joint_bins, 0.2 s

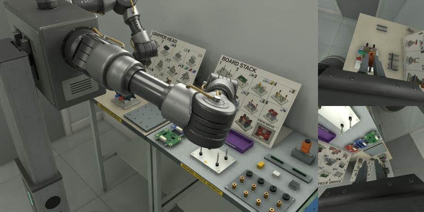R joints 53 80 -69 124 -43 12 56, 399 -310 1107, 19 68 -71, -97 26 -1, 21. L joints 94 -8 -142 95 -77 10 101, 449 224 1008, -4 64 -77, 100 7 0, 14. Torso joints 923. Base. Camera -284 -1023 1774, 50 67 -54, 79 -61 -1

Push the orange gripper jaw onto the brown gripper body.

128 128 128 128 128 128 128 49 127 128 128 128 128 127 128 0 128 128 128 128
